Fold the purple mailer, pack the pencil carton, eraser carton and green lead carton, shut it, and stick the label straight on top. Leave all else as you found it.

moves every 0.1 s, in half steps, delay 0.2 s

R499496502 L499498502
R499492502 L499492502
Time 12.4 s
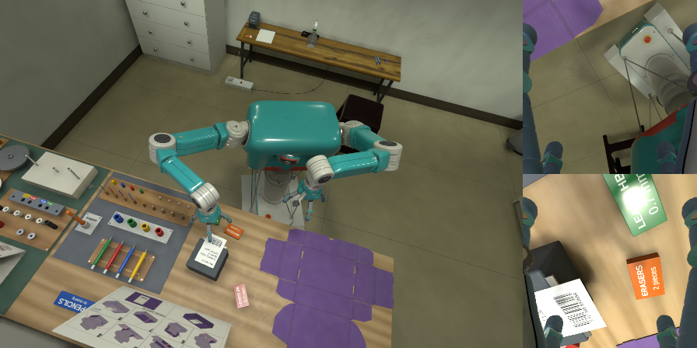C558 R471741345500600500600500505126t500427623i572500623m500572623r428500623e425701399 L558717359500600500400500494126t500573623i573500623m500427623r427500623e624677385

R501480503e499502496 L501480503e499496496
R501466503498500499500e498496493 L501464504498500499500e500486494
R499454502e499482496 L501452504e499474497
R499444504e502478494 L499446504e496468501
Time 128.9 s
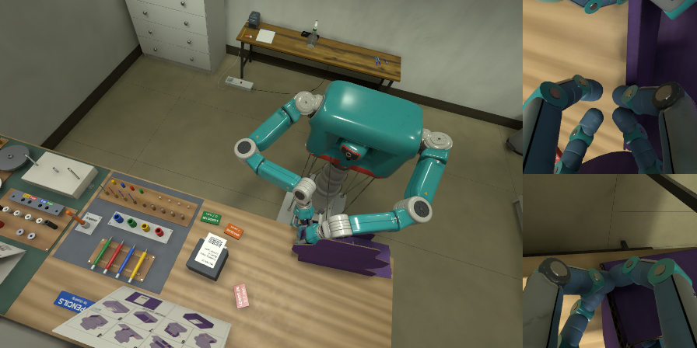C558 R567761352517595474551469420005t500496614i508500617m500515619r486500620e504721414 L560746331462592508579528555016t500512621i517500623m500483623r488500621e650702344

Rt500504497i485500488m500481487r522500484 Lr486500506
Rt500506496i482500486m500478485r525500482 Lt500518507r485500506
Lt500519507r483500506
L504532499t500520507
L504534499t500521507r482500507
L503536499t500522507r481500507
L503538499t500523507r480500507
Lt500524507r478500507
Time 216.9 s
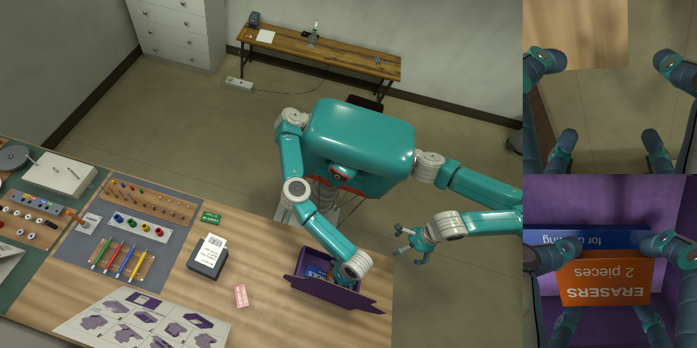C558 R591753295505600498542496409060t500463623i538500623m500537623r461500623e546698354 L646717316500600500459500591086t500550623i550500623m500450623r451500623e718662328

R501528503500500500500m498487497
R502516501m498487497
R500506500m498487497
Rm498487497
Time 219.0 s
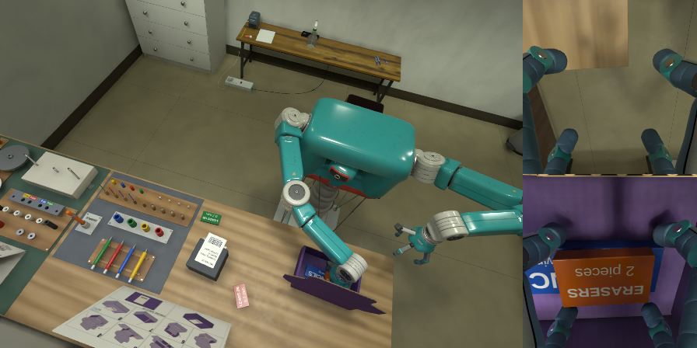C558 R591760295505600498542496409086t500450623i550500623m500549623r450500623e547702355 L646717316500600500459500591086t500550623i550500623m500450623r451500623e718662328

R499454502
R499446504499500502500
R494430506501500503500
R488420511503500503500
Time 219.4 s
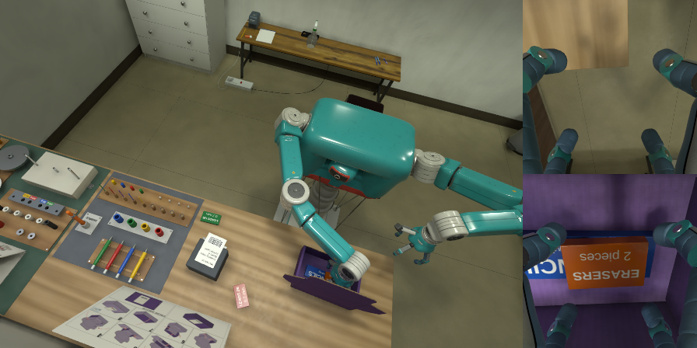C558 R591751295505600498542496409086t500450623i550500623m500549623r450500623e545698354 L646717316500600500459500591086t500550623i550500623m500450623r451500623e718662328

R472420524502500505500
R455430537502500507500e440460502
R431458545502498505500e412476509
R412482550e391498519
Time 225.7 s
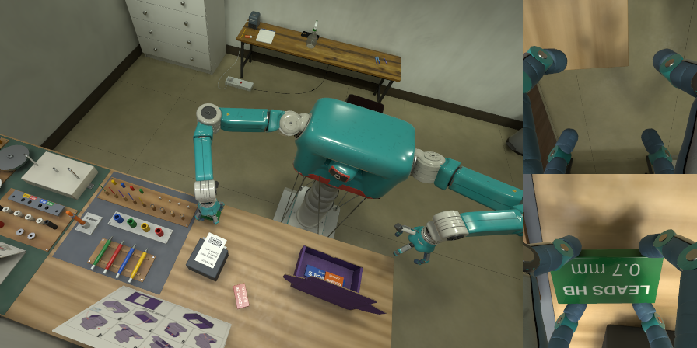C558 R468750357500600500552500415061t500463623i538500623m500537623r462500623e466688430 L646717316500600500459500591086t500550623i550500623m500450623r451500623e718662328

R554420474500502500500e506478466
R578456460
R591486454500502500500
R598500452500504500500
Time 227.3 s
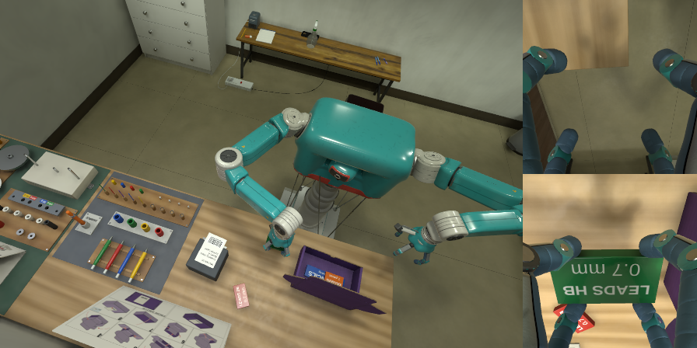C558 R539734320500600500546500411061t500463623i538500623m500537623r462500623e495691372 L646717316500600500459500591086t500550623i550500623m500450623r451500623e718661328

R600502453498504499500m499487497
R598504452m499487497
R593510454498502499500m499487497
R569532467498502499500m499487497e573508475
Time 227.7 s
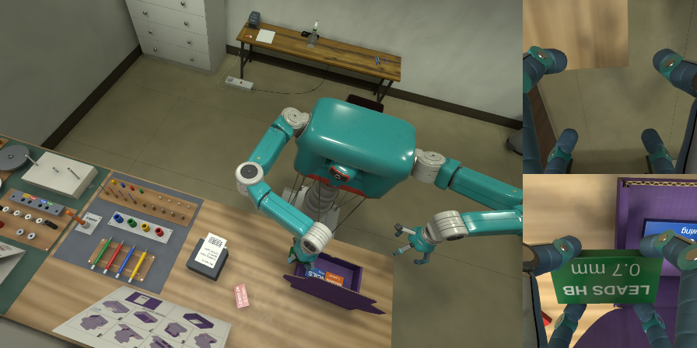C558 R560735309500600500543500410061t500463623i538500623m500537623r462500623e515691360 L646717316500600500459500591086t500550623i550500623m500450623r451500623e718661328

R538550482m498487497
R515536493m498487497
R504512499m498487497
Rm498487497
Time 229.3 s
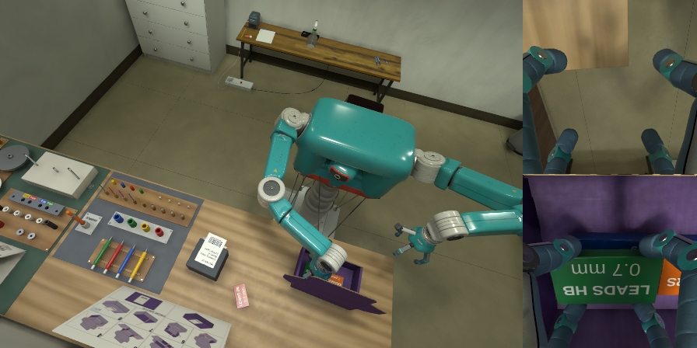C558 R573758302500600500542500409061t500463623i538500623m500537623r462500622e526702357 L646717316500600500459500591086t500550623i550500623m500450623r451500623e718662328

Rm498487497
Rm498487497
Rm498487497
Rm498487497
Rt500504499i494500499m499494499r507500499
Rt500499500i499500500m500499500r501500500
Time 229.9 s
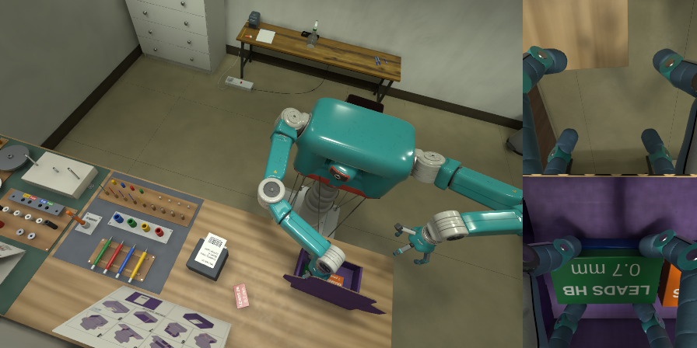C558 R572760302500600500542500409064t500461623i539500623m500538623r461500623e526703357 L646717316500600500459500591086t500550623i550500623m500450623r451500623e718662328

Rt500499500i501500500m500501500r499500500
Rt500498500i502500500m500502500r498500500
Rt500497500i503500500m500504500r497500500
Rt500492500i508500500m500508500r492500500
Rt500490500i511500500m500510500r489500500
Rt500493500i507500500m500507500r493500500
Rt500497500i503500500m500503500r497500500
hold
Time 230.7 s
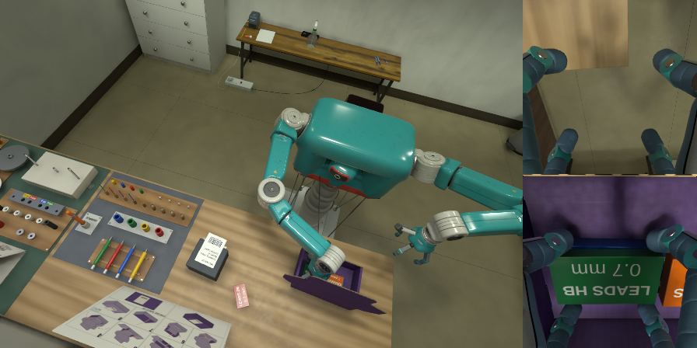C558 R572760302500600500542500409081t500452623i548500623m500547623r452500623e526703357 L646717316500600500459500591086t500550623i550500623m500450623r451500623e718662328

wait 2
R501490503
R501476503
R499462502
R500454500
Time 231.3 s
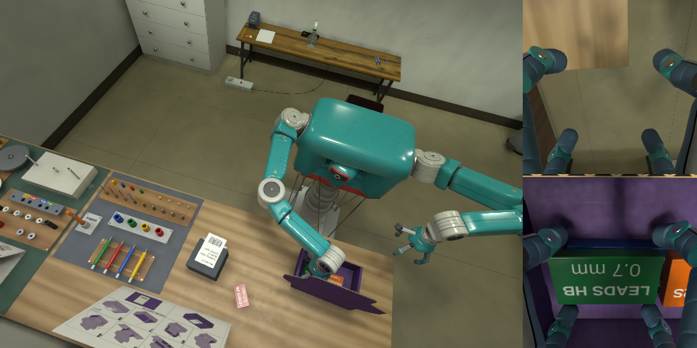C558 R573759302500600500542500409084t500451623i549500623m500549623r451500623e526702357 L646717316500600500459500591086t500550623i550500623m500450623r451500623e718662328

R499442502
R498428506e497456497
R488418515
R473420529
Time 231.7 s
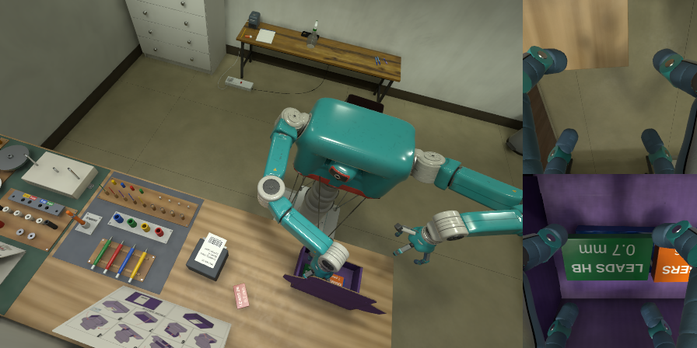C558 R572749302500600500542500409084t500451623i549500623m500549623r451500623e525696357 L646717316500600500459500591086t500550623i550500623m500450623r451500623e718662328

R470442530
R483470517
hold
hold
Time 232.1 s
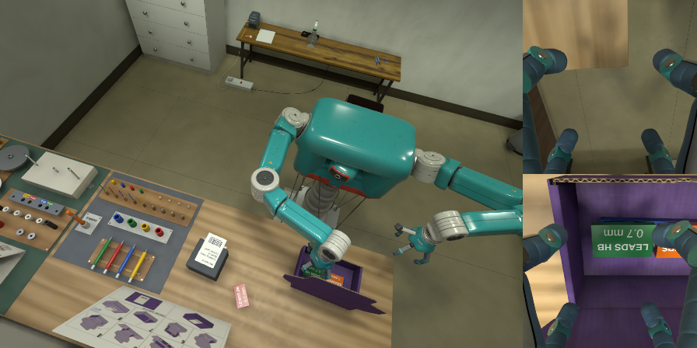C558 R567735307500600499542499409084t500451623i549500623m500549623r451500623e518690359 L645717316500600500459500591086t500550623i550500623m500450623r451500623e718662328

hold
R492468504495476502500t500509500i492500500m500492500r509500500 Lt500491500i491500500m500508500r509500500
R485436507490454505500t500512500i488500500m500488500r512500500 Lt500487500i488500500m500511500r512500500
R480422510486446504500t500512500i488500500m500488500r512500500 Lt500488500i488500500m500511500r512500500
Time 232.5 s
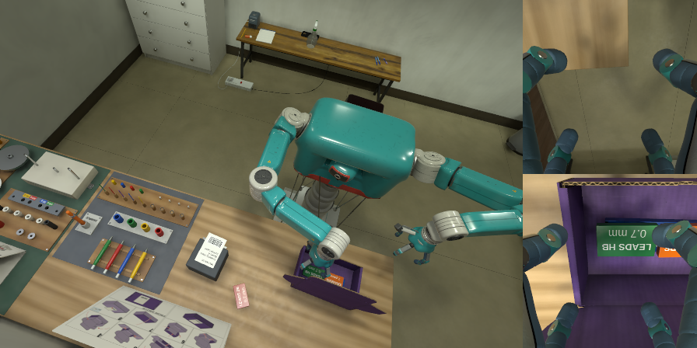C558 R567734307500600500543500410084t500451623i549500623m500548623r451500623e517688359 L646717316500600500459500591086t500550623i549500623m500450623r451500623e718662328

R480426510486446504500t500512500i488500500m500488500r512500500 Lt500488500i488500500m500512500r512500500
R478426509486446504500t500512500i488500500m500488500r512500500 Lt500488500i488500500m500512500r512500500
R480424510487446506500t500512500i488500500m500488500r512500500 L499498496499500502500t500488500i488500500m500513500r512500500
R480426508487446506500t500503499i496500499m500496499r504500499 L491498459505500517500t500495500i489500500m500512500r510500500
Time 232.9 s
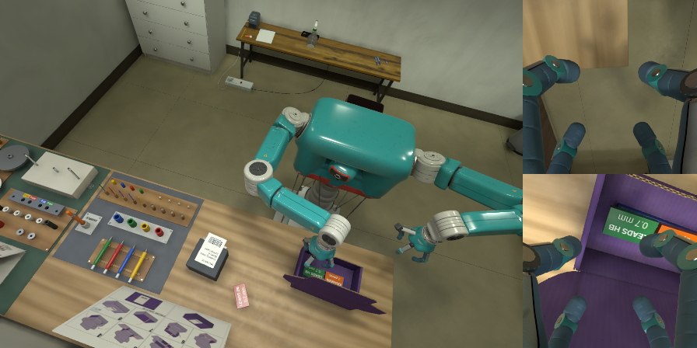C558 R563719308499599489575493434054t500467623i535500623m500534623r465500623e511681363 L646717316500600500459500591057t500534623i535500623m500464624r465500623e718661328

R482428502486446504500t500511496i483500494m500483494r516500494e481466517 L485498418510502531500t500495500i495500500m500506500r505500500
R487434495486446504500t500502500i496500500m500497500r503500500e483468517 L484500397512502538500t500498499m500502499r501500499
R493438489488446504500t500510497i486500495m500487495r513500496 L482502396511504540500t500492498i491500497m500509496r509500497
R499444478488446504500t500498502i503500503m500503503r497500503 L479500399511504540500t500499500i498500500m500502500r502500500
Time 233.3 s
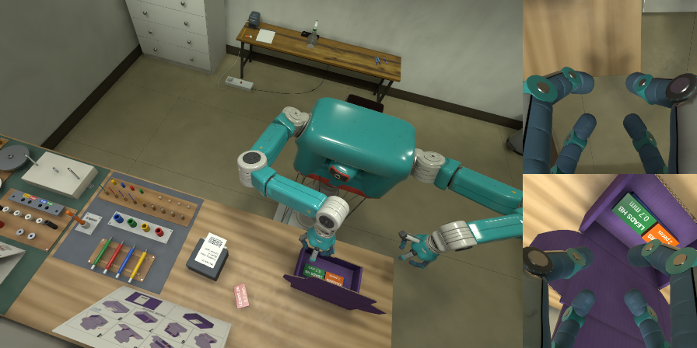C558 R559703309502598479595492470029t500478621i522500621m500521621r478500620e507673367 L643717305485599506461489591036t500525623i525500623m500475624r475500623e719666327

R508448467485444505500t500504499i493500498m500493498r506500498 L475500398511504540500t500496498i493500497m500508497r507500498
R514458454485444505500t500496502i506500503m500505503r495500503 L465498403511502540500t500502501i502500501m500498501r498500501
R519468445488448504500 L451492410511502542500r498500501e451536459
R523490447489456502500 L440488419511502542500m500496502
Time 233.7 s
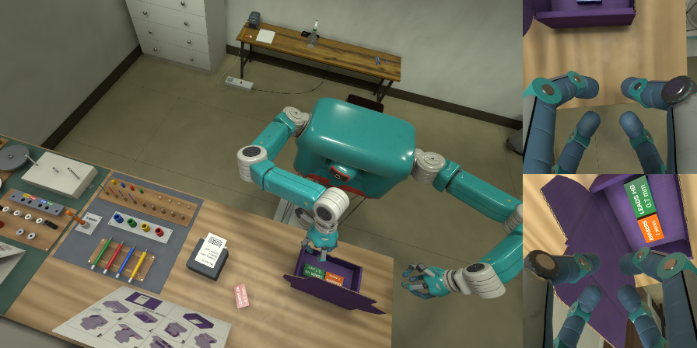C558 R559692303509596472599494511023t500481622i517500621m500517621r482500621e511670366 L636717282457589515469469590026t500520622i519500622m500481621r481500622e714674320

R521508452490466503500m500503501 L436488429510502538500i502500501r498500501
R512512472495482502500 L459492460505502523500
R505502493497494501500 L486494486501500509500
hold
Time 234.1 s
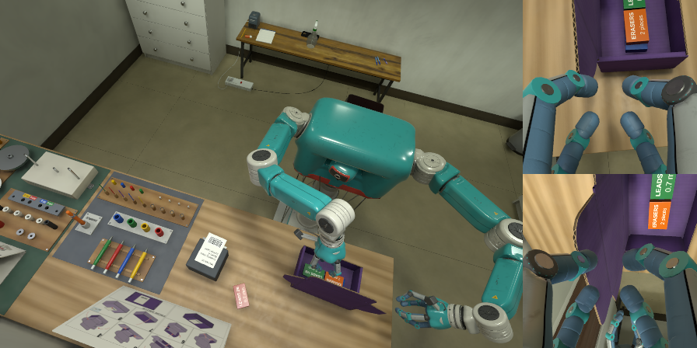C558 R563691292515594469592498539031t500478623i523500623m500522623r478500623e518671362 L623715266434572524482455587031t500522623i522500623m500478623r478500623e701682312

hold
hold
hold
hold
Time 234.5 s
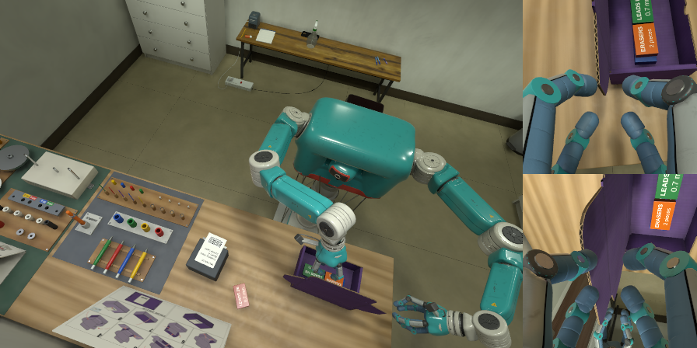C558 R564691291515594469591498540031t500478623i523500623m500522623r478500623e518671362 L622715266433571523482454587031t500522623i522500623m500478623r478500623e701682312

hold
hold
hold
Le501514498
Le499524496
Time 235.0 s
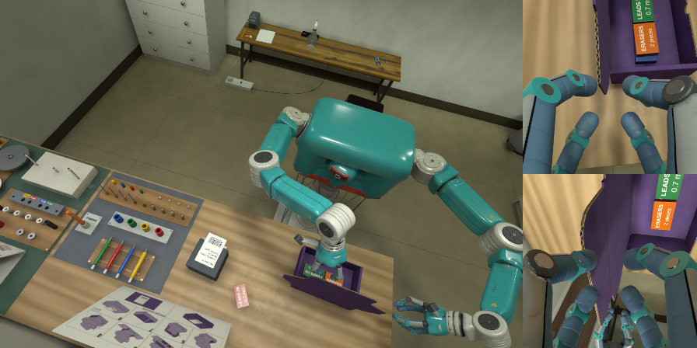C558 R564692291515594469591498540031t500478623i523500623m500522623r478500623e518671362 L622715266433571523482454587031t500522623i522500623m500478623r478500623e701682312

Re500500500 Le499532496
Re500498500 Le498534495
Le497534497
R501498503 Le495534496
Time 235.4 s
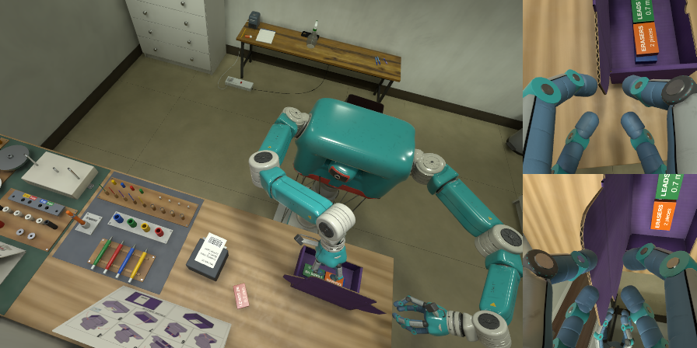C558 R564691291515594469592498540031t500478623i523500623m500522623r478500623e518671362 L622715266433571523482454587031t500522623i522500623m500478623r478500623e701688311

L500498500e491530495
L500498500e492524497
L502496501e498506499
Le500500500
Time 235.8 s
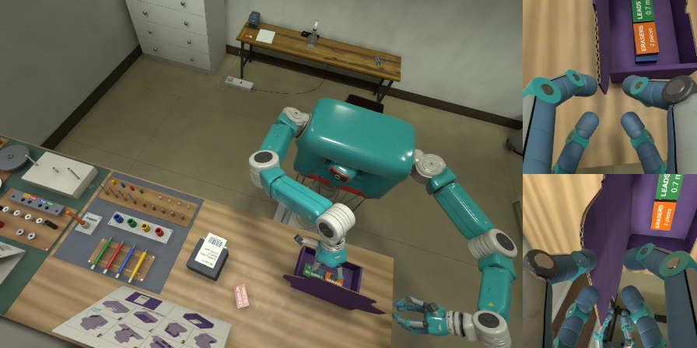C558 R564692291515594469592498540031t500478623i523500623m500522623r478500623e518671362 L622715266433571524482454587031t500522623i522500623m500478623r478500623e700694311

hold
hold
R500510489 L488510504503496499500
R501522479500502500500 L474520508505492498500
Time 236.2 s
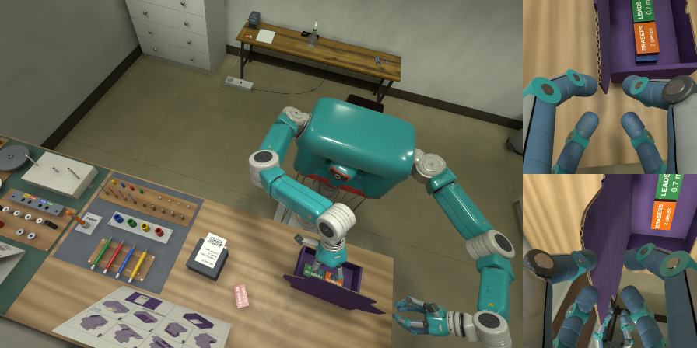C558 R564692291515594469592498540031t500478623i523500623m500522623r478500623e518671362 L622715266433571524483454587031t500522623i522500623m500478623r478500623e700694311

R501528479 L471526509505494498500
R503528486 L476522508503496499500
R503528491 L478522509
R505526491 L478522509
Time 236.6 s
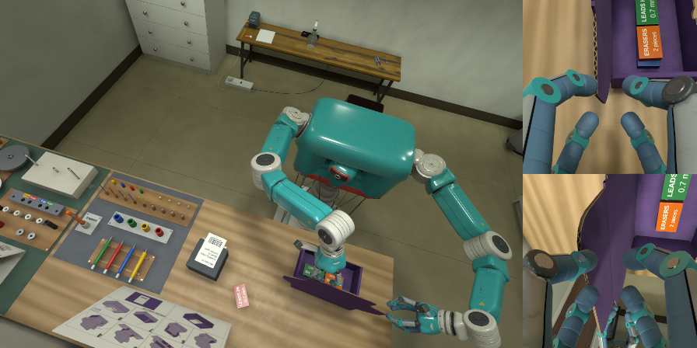C558 R564697288515594469592498540031t500478623i523500623m500522623r478500623e520674361 L618720267433571523478452585031t500522623i522500623m500478623r478500623e698696310

R504516495 L485520507
L494516504
Li497500499
hold
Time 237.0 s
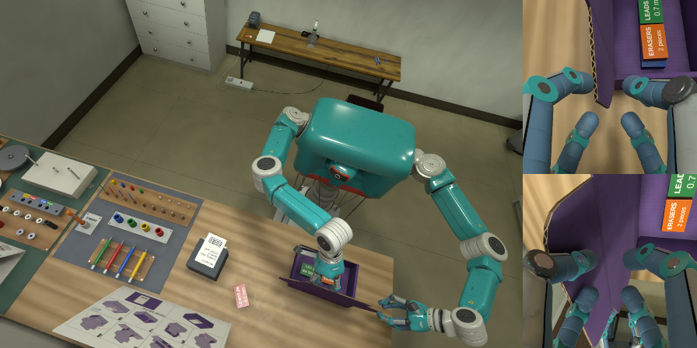C558 R564702286515594469592498540031t500478623i523500623m500522623r478500623e520676360 L614724268433571523478452585031t500522623i524500624m500478623r478500623e697698310

L501496503
R500498500
Rt500505500i495500500m500495500r505500500 Lt500495500i499500500m500505500r505500500
Li499500500
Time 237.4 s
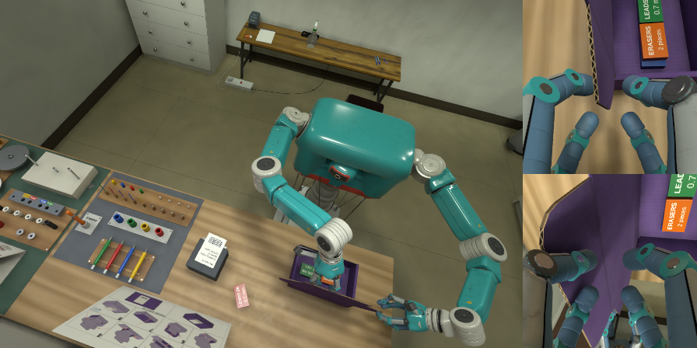C558 R564701286515594469592498540031t500478623i523500623m500522623r478500623e520676360 L614724268433571523478452585031t500522623i523500623m500478623r478500623e697698310

Rt500505500i495500500m500495500r505500500 Lt500495500i499500500m500505500r505500500
Rt500505500i495500500m500495500r506500500 Lt500495500i500500499m500505500r505500500
Rt500505500i495500500m500495500r505500500 Lt500495500i501500500m500505500r505500500
Rt500505500i495500500m500494500r506500500 Lt500495500m500506500r505500500
